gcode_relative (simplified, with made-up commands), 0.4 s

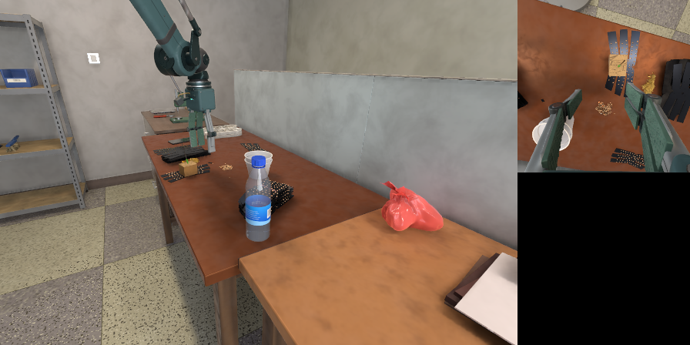R 578 635 127, 1 0 -100, -39 92 0, 96. Camera 482 -353 411, 29 88 -38, 95 -31 1

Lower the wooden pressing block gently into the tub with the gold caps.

G91 G1 X-13.8 Y2.9 Z-5.6
